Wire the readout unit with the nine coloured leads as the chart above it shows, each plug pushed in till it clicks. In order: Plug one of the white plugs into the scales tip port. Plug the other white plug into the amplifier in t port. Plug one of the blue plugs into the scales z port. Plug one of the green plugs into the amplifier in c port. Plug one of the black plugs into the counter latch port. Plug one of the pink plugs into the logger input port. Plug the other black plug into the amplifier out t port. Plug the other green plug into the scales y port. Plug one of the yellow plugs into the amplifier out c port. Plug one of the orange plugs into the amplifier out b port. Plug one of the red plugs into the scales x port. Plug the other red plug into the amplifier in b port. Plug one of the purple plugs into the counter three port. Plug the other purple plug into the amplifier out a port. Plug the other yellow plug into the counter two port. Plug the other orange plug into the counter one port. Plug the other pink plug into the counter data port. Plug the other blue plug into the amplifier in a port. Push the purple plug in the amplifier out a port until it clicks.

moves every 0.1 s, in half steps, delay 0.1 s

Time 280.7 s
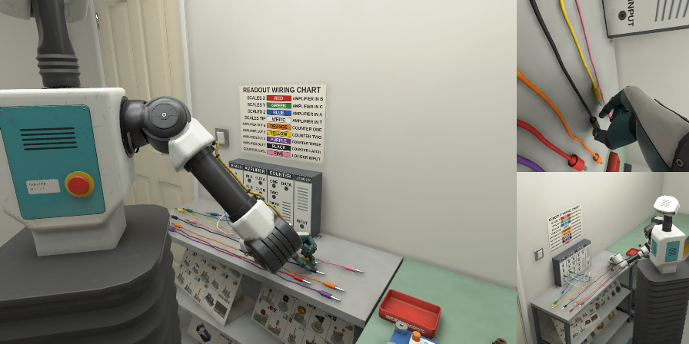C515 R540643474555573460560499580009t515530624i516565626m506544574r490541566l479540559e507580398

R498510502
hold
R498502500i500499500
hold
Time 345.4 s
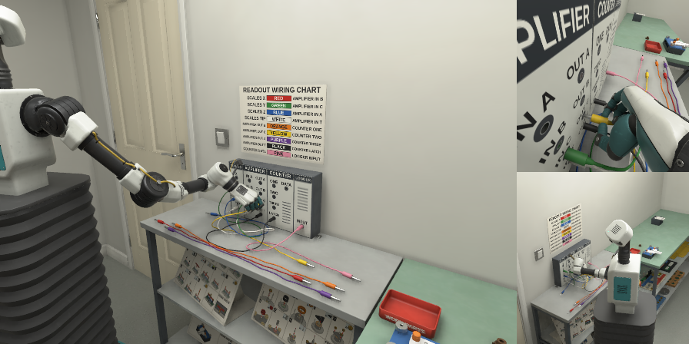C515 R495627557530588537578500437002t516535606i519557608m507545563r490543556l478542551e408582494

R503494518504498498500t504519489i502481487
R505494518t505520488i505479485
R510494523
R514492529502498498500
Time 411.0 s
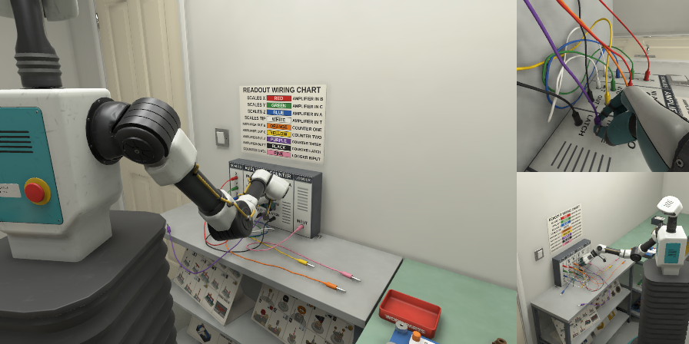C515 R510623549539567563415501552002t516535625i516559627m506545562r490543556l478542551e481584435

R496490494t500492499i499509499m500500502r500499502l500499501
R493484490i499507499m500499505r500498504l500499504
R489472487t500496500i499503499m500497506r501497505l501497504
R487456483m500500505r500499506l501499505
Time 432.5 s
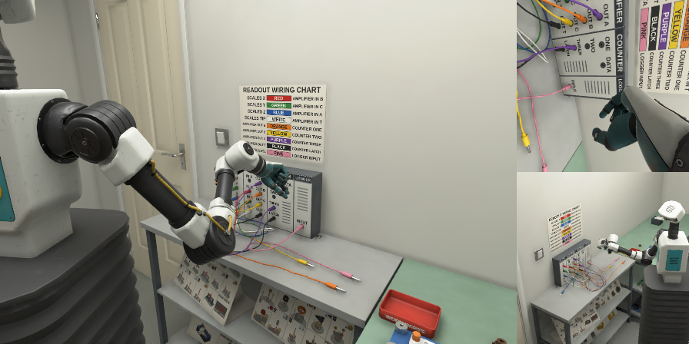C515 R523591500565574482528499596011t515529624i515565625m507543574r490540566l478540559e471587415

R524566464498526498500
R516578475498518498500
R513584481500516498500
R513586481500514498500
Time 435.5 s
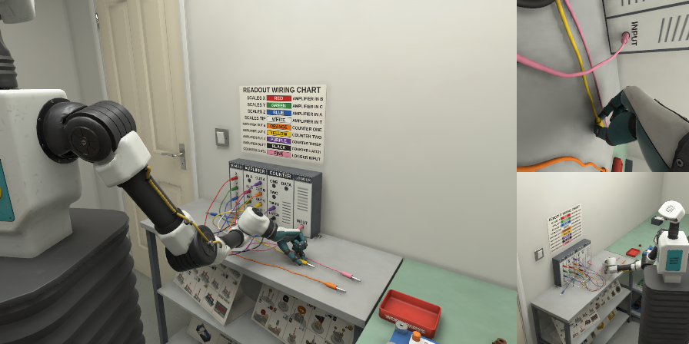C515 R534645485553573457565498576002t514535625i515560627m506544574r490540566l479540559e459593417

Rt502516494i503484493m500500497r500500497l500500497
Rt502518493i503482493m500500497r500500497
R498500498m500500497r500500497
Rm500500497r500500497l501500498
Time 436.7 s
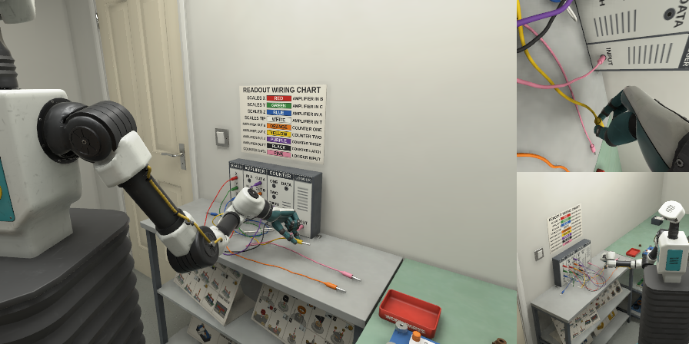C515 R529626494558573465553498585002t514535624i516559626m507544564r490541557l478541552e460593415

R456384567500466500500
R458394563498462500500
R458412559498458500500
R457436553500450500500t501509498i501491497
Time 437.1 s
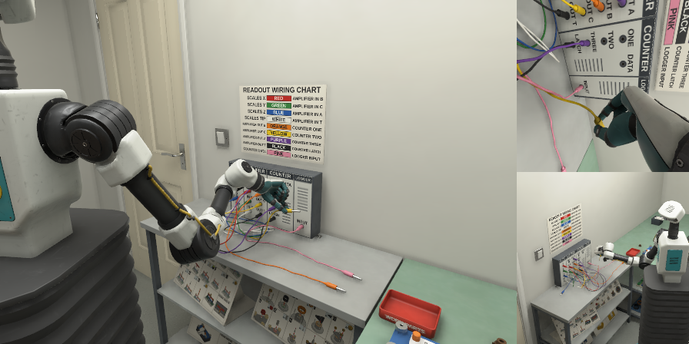C515 R521604508565573480530499595002t515535624i516559626m507545563r490543557l478541552e460591422

R457462547500444500500t501511497i502490496
R459476543500440500500t501513496i502488495l500500499
R459484543500440500500t502515495i502487495
R459488543500438500500t502516495i502485495
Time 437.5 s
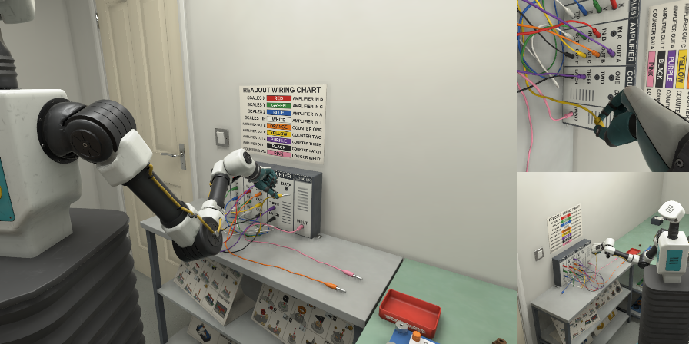C515 R513597519568573506492500600002t514535624i516559625m507545563r490543556l478542551e462590423

R461488543500438502500t503517494i503484494m500500499
R461486543500436502500i503483494
R465494542500438502500
R471510542500442502500r500501499
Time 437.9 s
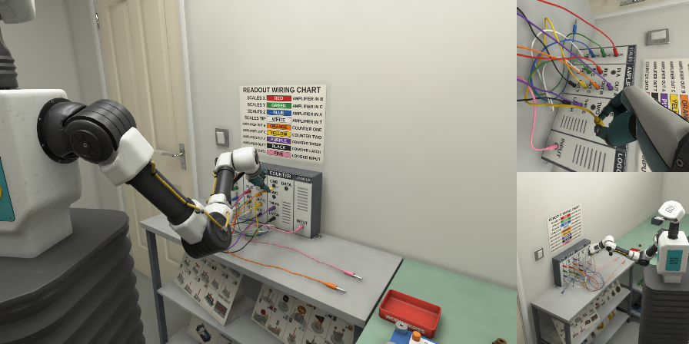C515 R505595529560573534450500587001t515536624i516559626m507545563r490543556l478541551e467587422

R484534539500448502500
R498558534500458500500
R512568529500470500500
R516562527500480502500
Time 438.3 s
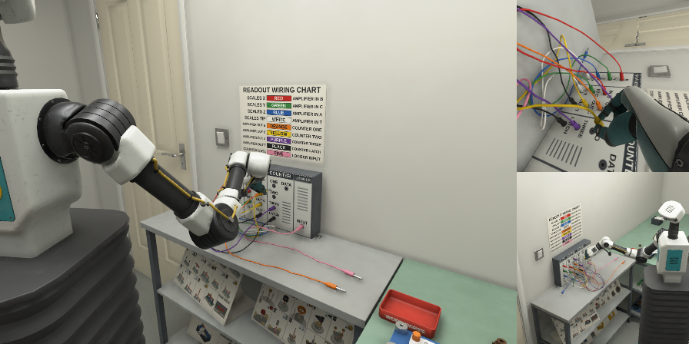C515 R502603537545573551425501566001t514536624i516559626m507545562r490543556l478541551e471583426

R513536519500490502500
R507514508500496500500
Rt502514496i502485495
Rt501509498i501491497
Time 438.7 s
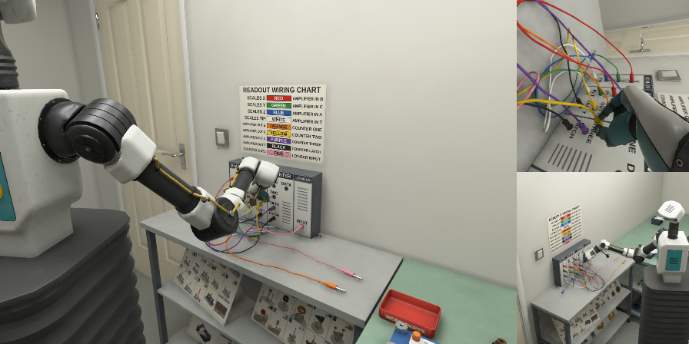C515 R504611541541573554420500560001t514536624i516559626m507545562r490543556l478541551e471581431

Rt501507498i501492497
Rt502508498m500500501
Rr500499501
R498498502500502502500
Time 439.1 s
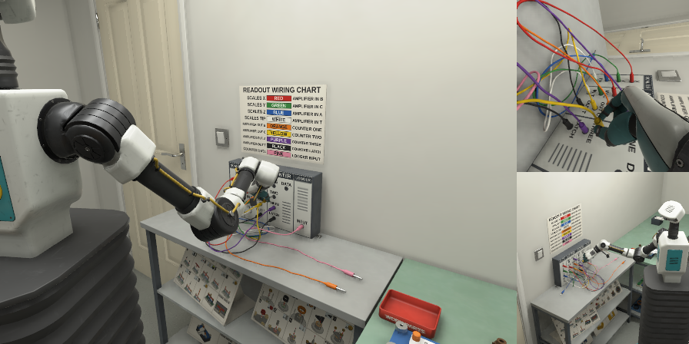C515 R504611541541573554420500560002t514535625i516559625m507545563r490543556l478541551e471581431

R502500506496504504500
R507500510494504504500
R507498510496504502500
R505496510498502500500
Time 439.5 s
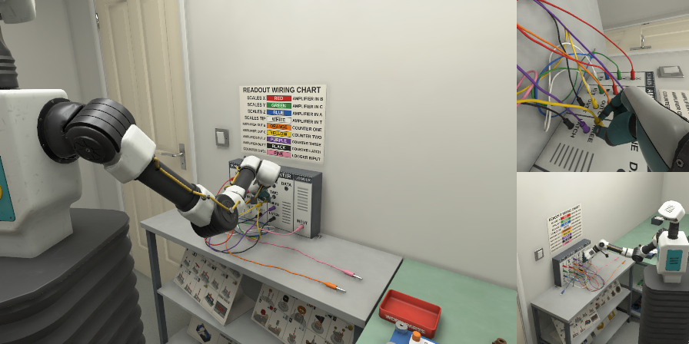C515 R505611543540576551422500562002t515535625i516559625m507545563r490542557l478541551e471580433

R505496508
R502494506
R500498502
hold
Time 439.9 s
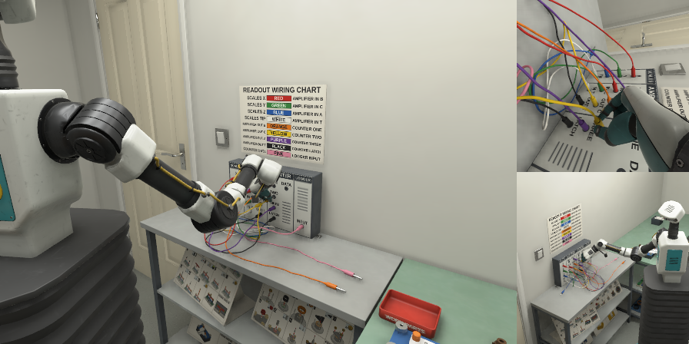C515 R507612544541576551422500563002t515535625i516559625m507545563r490542557l478541551e470578436

hold
hold
R500494500498500502500t501510496i501491497l501500501
R502492504496500502500t502513495i502488496
R504492506496500502500t502514495r500501499
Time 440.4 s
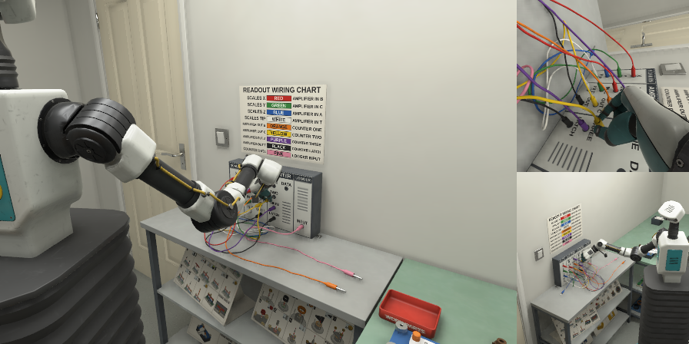C515 R507612544540576550422500563002t515535625i516559625m507545563r490542557l478541551e470578437

R505494508
R507494508t501514495i502486495m500500499l500500499
R509494509t502517494i503483494
R511494511t501520493i503481493
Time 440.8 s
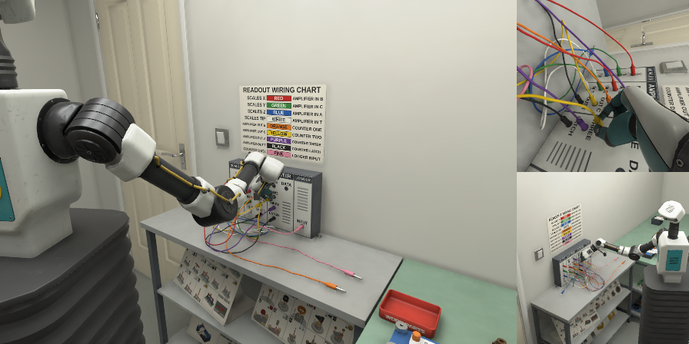C515 R508611546539578549422500562001t515536624i516559625m507545563r490543556l479541551e470575440

R509494511t503522491i504478491
R509494511t502525490i504476489
R511494513t502527488i505474487
R517494519
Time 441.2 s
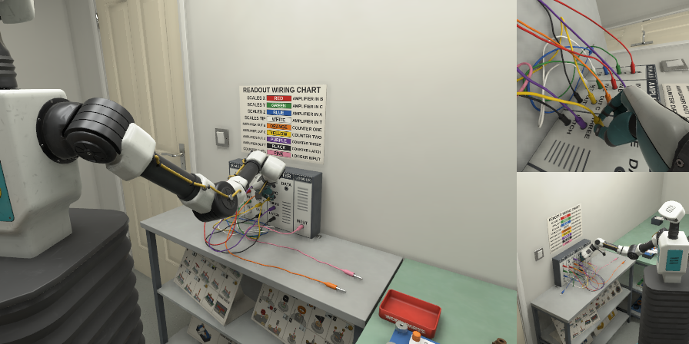C515 R509611547539578549422500562001t516536624i516558625m507545562r490543556l478541551e470573443

R520496523
R515496519i504474488
R509494511
hold
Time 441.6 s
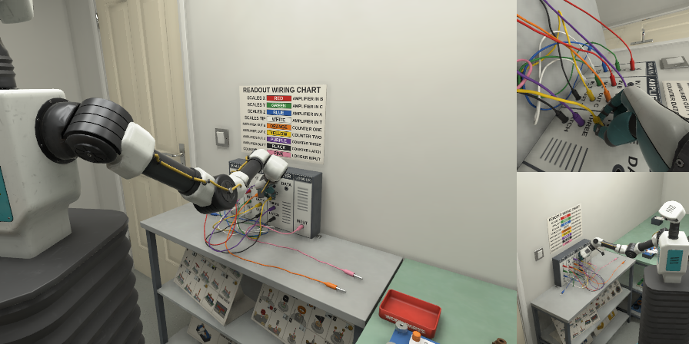C515 R511611550539578549422500562000t517536624i517558625m507545562r490543556l478541551e470570447

hold
R502496502
R496496494
R496496494
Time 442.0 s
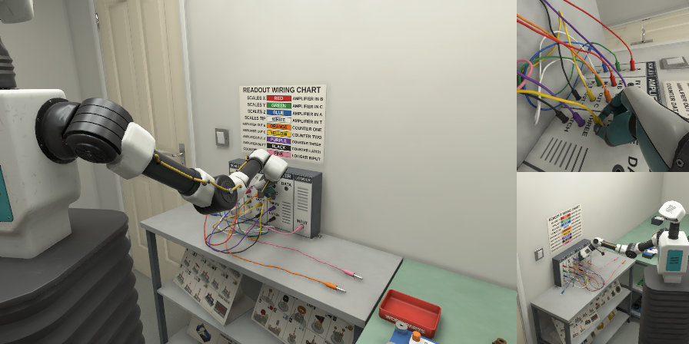C515 R511611549539578549422500562000t516537624i516558625m507545562r490543556l478541551e470570446

R496496496
Rt503524490i505475488
Rt503526489i505473487
Rt503523491i505476489
Rt502515495i503484494l500501500
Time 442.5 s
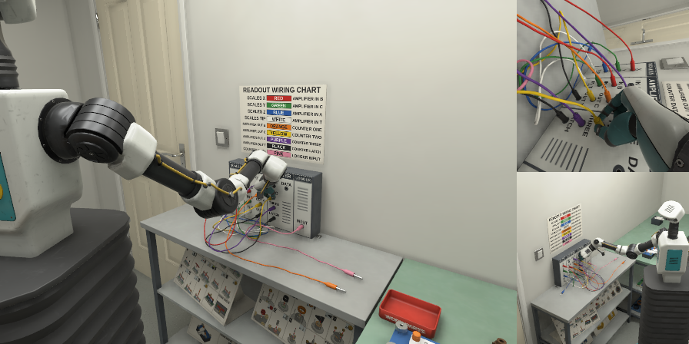C515 R510611549540578549422500563000t515536624i516558625m507545562r490543556l478541551e470572445

Rt502512496i502487495
R496496496
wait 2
R496496494t502511497i502489497
Rt501504499i501496499
R496494494t500499500i500501500
R494492494t500497500i499503500
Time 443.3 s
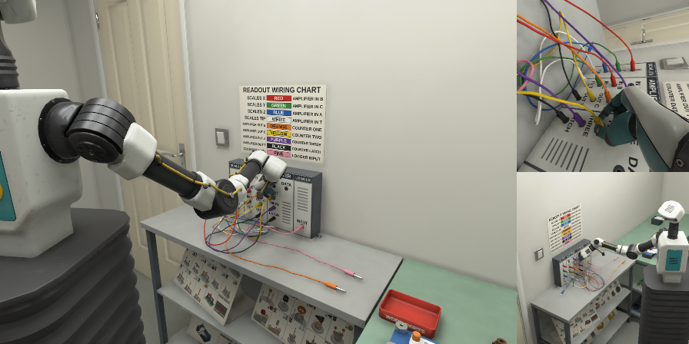C515 R510611549540578549422500563002t515536624i516559626m507545562r490543556l478542551e470572444

R491482491t500495500i499504500
R489470485t501493500i500505500m500499505r500498503l500498503
R482452475t501495500m500499504r500499503l501497505
R476436463t500498500m499499508r500498507l501497505
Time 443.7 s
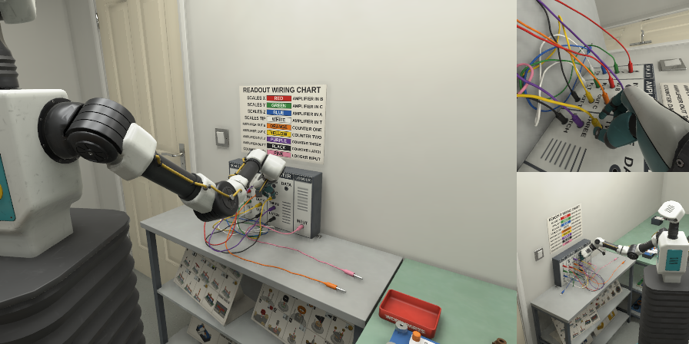C515 R509609547540578549422500563009t515530624i515564626m507545563r490543556l478542551e471574442

R475422448500506498500m499500505r500499504l501499505
R480422431500516498500m500500503
R498440414498530496500m500500502r500500502l500500503
R522464400498542494500m500500502
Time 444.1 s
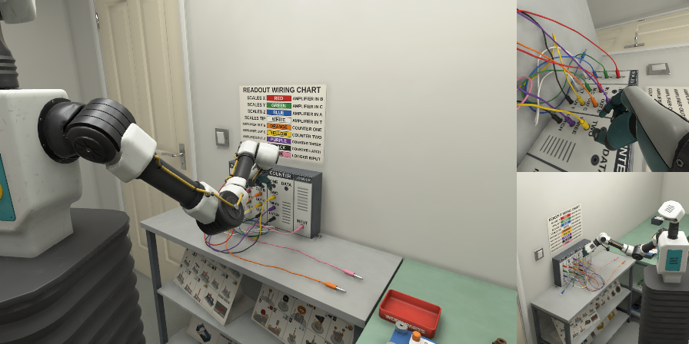C515 R505595538543577547425501566012t515528624i516566626m506544570r490541562l479539558e475578430

R539484393497552492500m500500502r500500502
R549494391497558490500m500500502r500500502
R553504396497562492500m500500502
R560512404498562496500
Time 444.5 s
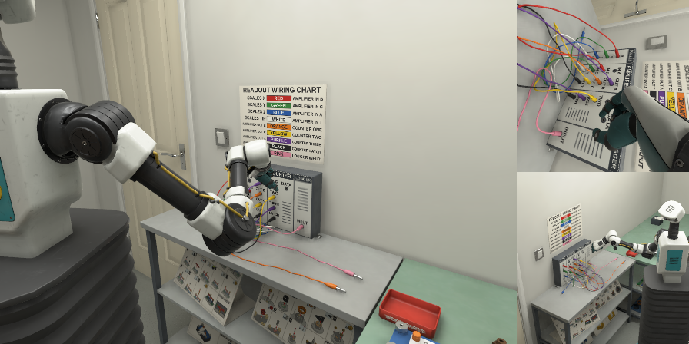C515 R513591516559575528452505587012t515528624i516566626m506543572r490541565l478539559e483578409

R567522414500562500500r500499501
R571530423500562502500
R573538427500564506500
R576540429501564508500
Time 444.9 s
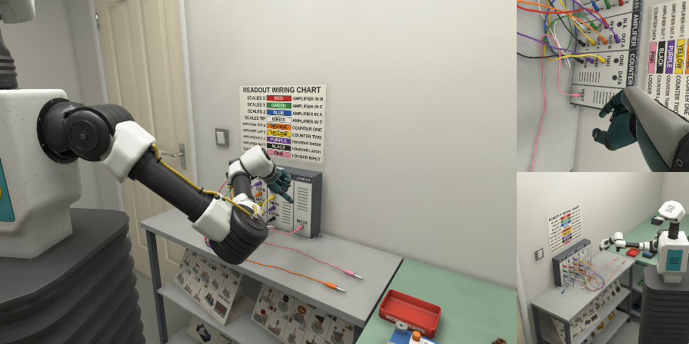C515 R526595497566575501492506600012t515528624i516566626m506543574r490540566l478539559e489573396

R574542431500560506500
R570542431502556506500
R558550430502550502500
R542554431502540498500
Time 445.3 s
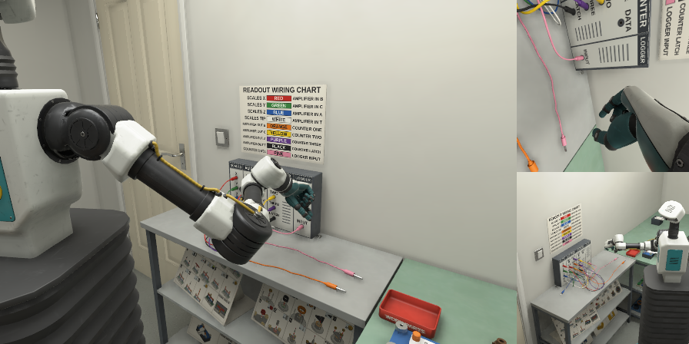C515 R541604482557579476533505594012t515528624i516566626m506543574r490540566l478539559e491571393

R524562432500528494500
R514564435499520492500
R510568435499516490500
R510568435499514490500
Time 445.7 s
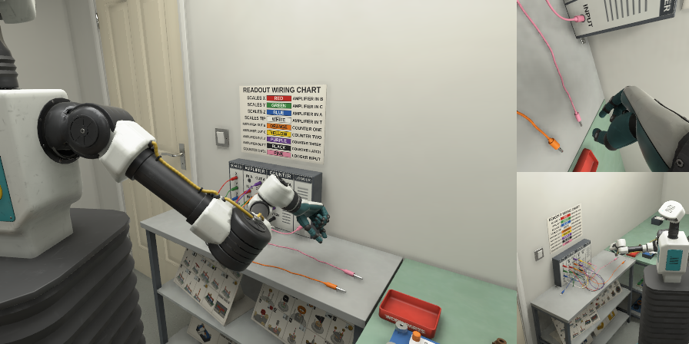C515 R548617468552578464553503585012t515528624i516566626m506543574r490540566l478539559e489572387

R508570435501514490500
R508564439501514490500
R503540460
R501514484
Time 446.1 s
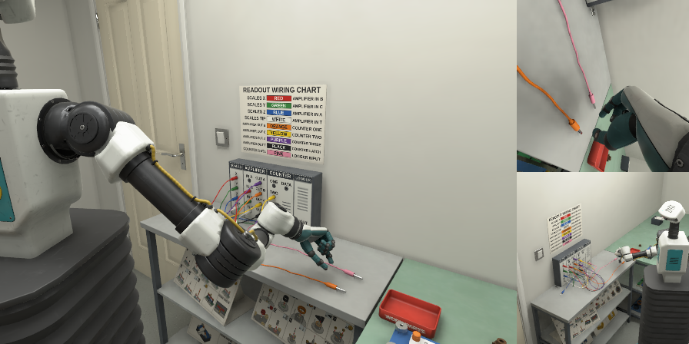C515 R550631455553574459562499579012t515528624i516566626m506543574r490540566l478539559e484576381

R498498500500500498500
hold
hold
hold
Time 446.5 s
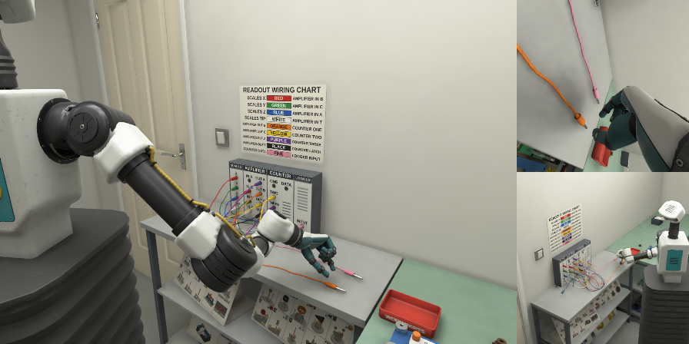C515 R550633453554573458563498578012t515528624i516566626m506543574r490540566l478539559e483577380

hold
hold
R500498504
R500498506
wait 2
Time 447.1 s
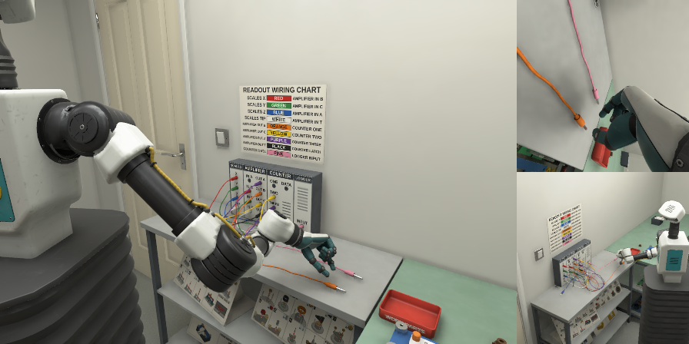C515 R551633453554573459563498578012t515528624i516566626m506543574r490540566l478539559e483577381

hold
R500524498498498500500t501502499i500497499
R502548496498496500500t501507499i501492498m500500499r500500499l501500499
R500554496498496500500t500503499i500496499m500500501l501500500
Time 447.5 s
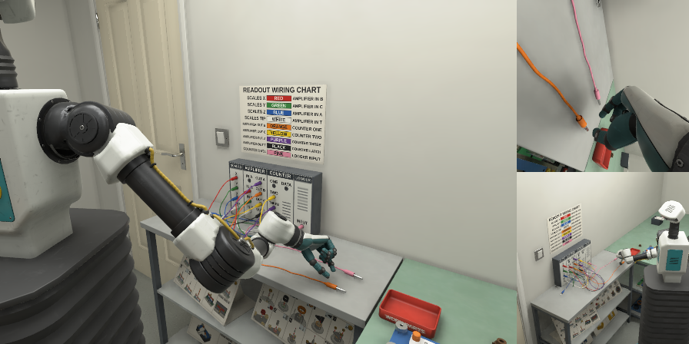C515 R551636453554573458562499578010t515530624i516564625m506543574r490540566l478539559e482578382

R500538498500496500500t501508498i501492498m500500498r500501498l500500499
R498526500t499497501i499503501m500500501r500500501l500500501
R498518500r500500501
R498510500t500495502i499506502
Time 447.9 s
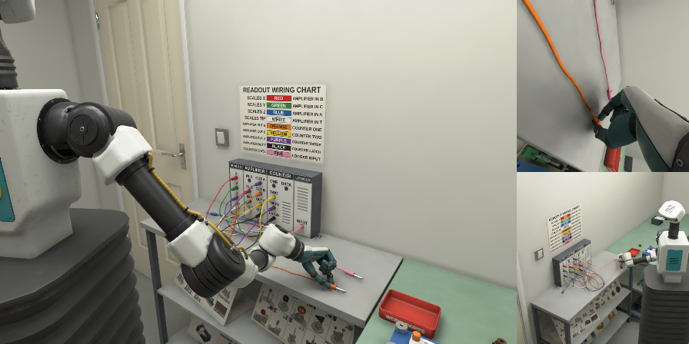C515 R551644453555573459561499580004t515533623i516560625m506543573r490540565l479539559e477583384

R498504500
hold
Rt501498500
Rt501497500
Rt501505500i500496500
Rt501504500
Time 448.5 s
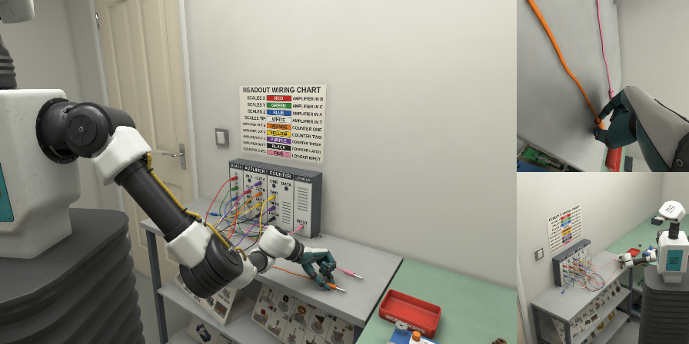C515 R551645453555573459560499580007t514531624i515562625m506543574r490540566l479539560e477584385

Rt501505500i501495500
Rt501505500i501494500
Rt501501499i501497499
Rt501507498i501492497m500500499r500500499l500500499
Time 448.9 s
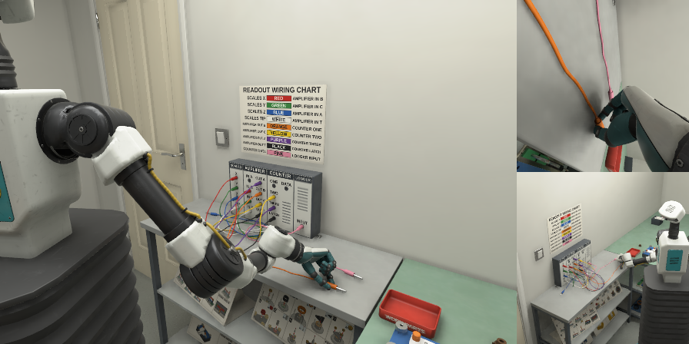C515 R551645453555573460560498580003t514534625i515560626m506543574r490540566l479539560e477584385

Rt502514495i503485494m500500497r500500497l501500497
Rt502517494i503481493
Rt502515495m500500497r500500497l501501497
Rm500500497r500500497l501500497
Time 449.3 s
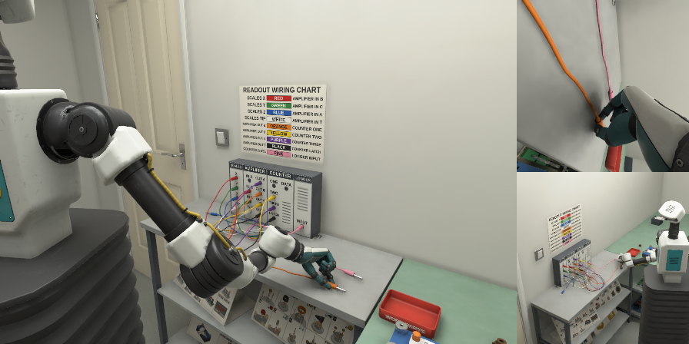C515 R551645453555573460560498580000t515536624i516560626m506544572r490540564l479539557e477584385

R496496496m500500497r500500497
R496484498m500500497r500500497l500500498
R494464506500496500500t502515495m500500497r500500497l500500498
R489444523500492500500t501511497i502488496m500500497l500500498
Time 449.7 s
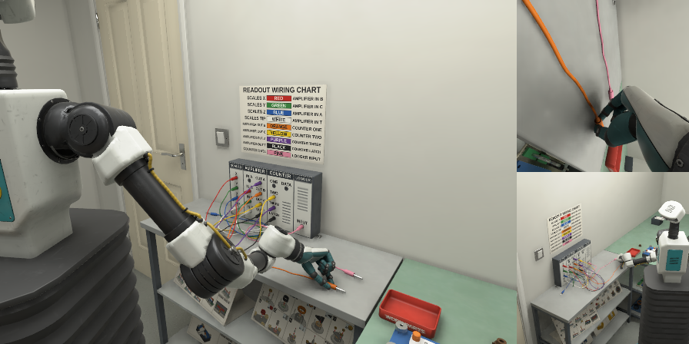C515 R551644453555573459561499580001t515536624i516559626m507544569r491540560l479539554e477583384

R480426539500486500500t500506498i501492497m500500497r500501498l500501498
R474408556498480500500m500500497
R468396568498474500500t501507498m500501498r499501499
R467390576500472500500t501509498m500501498r499501499l500501499
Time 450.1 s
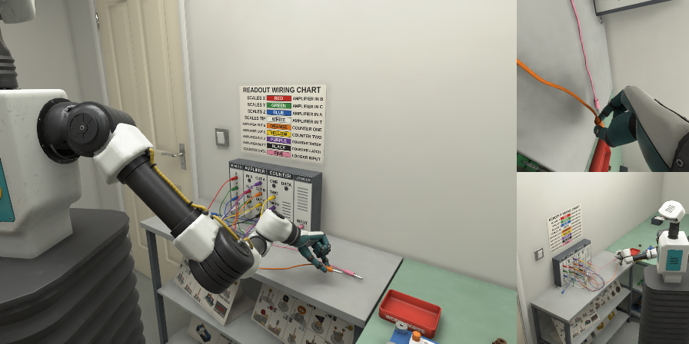C515 R548631460558573465553499585002t514534624i516558625m507544565r491541558l479540552e483578382

R465390576500472500500i501493498
R465390576500472500500r500502499l500501500
R459402579500468500500
R451420583500462500500
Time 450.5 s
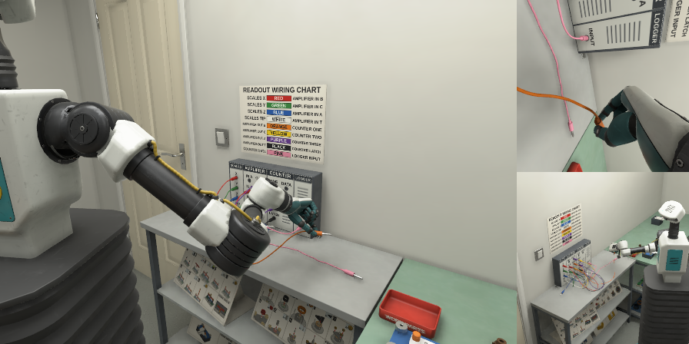C515 R542609475564573477535499594002t514535624i516559625m507545563r490542557l478541551e490570385

R442442588498454500500
R432464591498448500500t502509497i502490497
R426480593500444500500t502511496i502489496
R422484595500440500500t502513496i502487496
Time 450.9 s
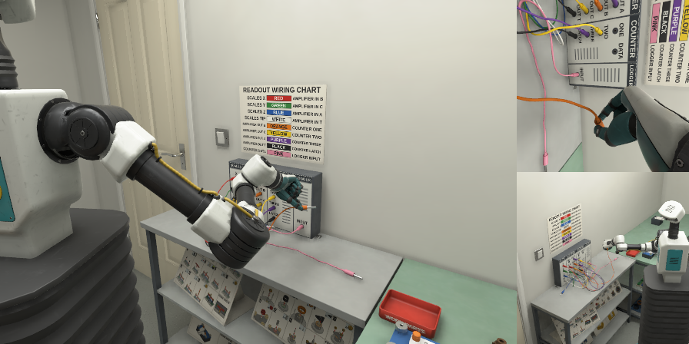C515 R531597493568573496505500600002t514535624i516559626m507545563r490543556l478542552e488574393

R422486597500438500500t502514495i502486495l500500499
R424488597500440500500t502516494i502484494
R428490595500440500500i503483494
R428490597500440500500t502516494
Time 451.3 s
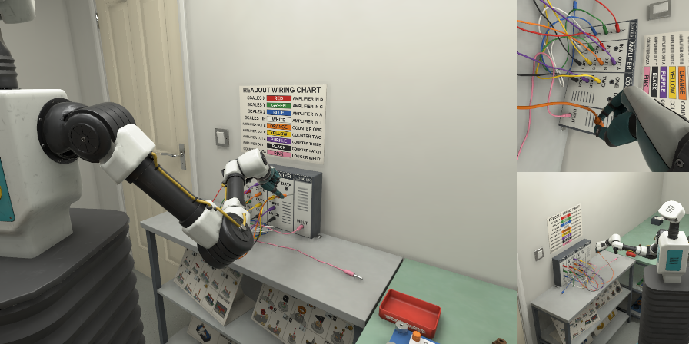C515 R515595514564573524465500594002t515535624i516558625m507545563r490543556l478542551e480582406

R442498590500442500500
R461512581500446502500
R484520565500454502500
R505522550500468500500
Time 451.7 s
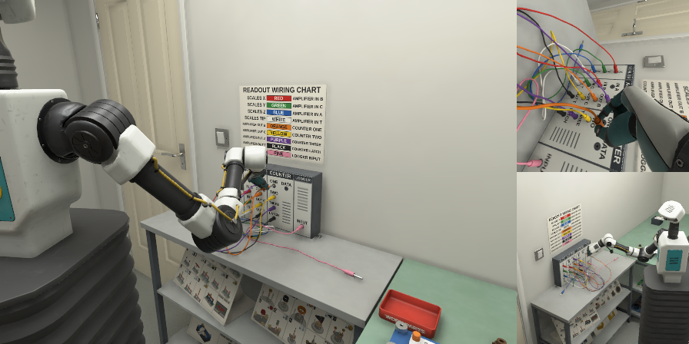C515 R503595533550573547431501572001t514536624i517558626m507545563r490543556l478541551e474582423

R512518529500482500500
R509508511500492500500
Rt504516495i502483493
Rt504510497i501488495m500500499
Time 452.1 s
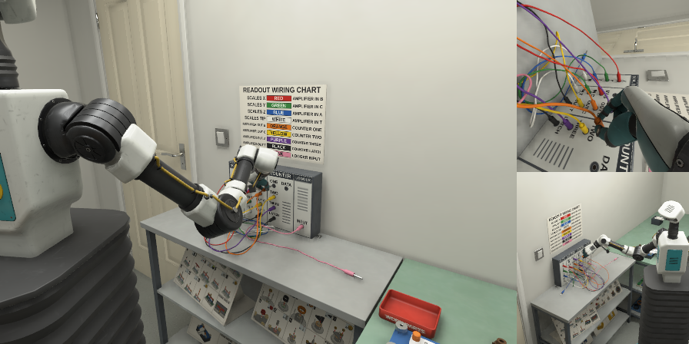C515 R504599541541573554420500561001t514536624i517558626m507545563r490543556l478541551e474579431

Rt503506498i500492497
Rt503507498
Ri501493498m500500501l500500501
hold
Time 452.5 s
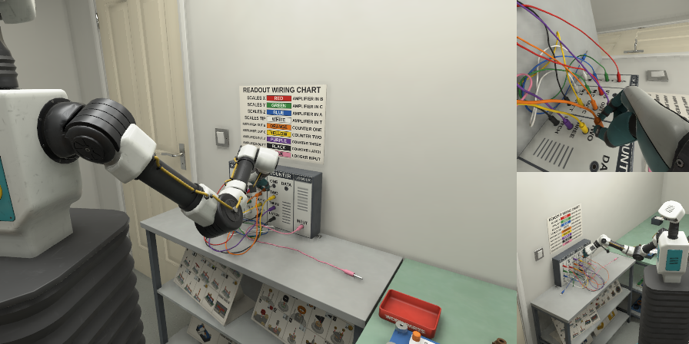C515 R504599541542573554420500560003t515534624i516558625m507545562r490543556l478541551e474579431

R496496496
hold
R498496496
hold
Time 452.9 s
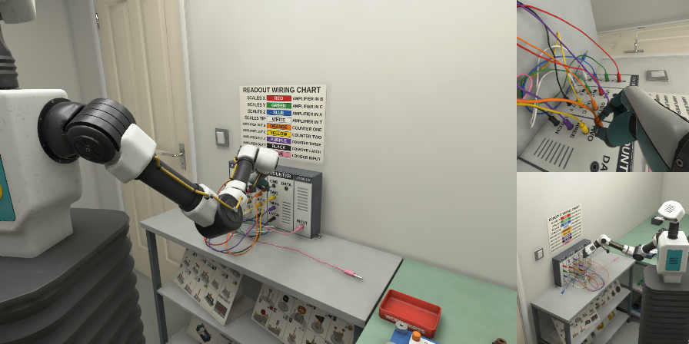C515 R504599541542573554420500561003t516534624i516559626m507545563r490543556l478542551e474579431

hold
R502498504500498500500t500508498l501500500
R505498510498494502500
R507498512
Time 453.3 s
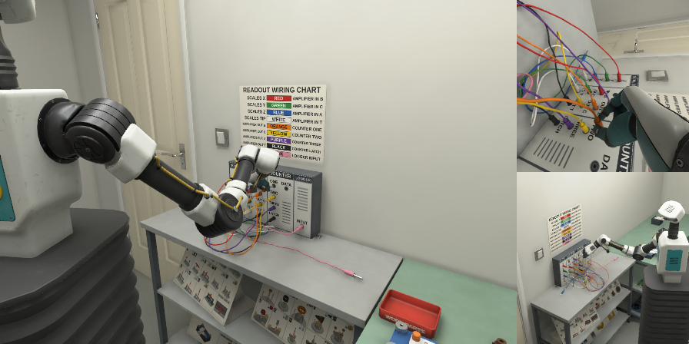C515 R505599541541573554420500560003t516534624i516559626m507545563r490543556l478542551e474578431

R507496512
R505496510500498500500
R505494508
hold
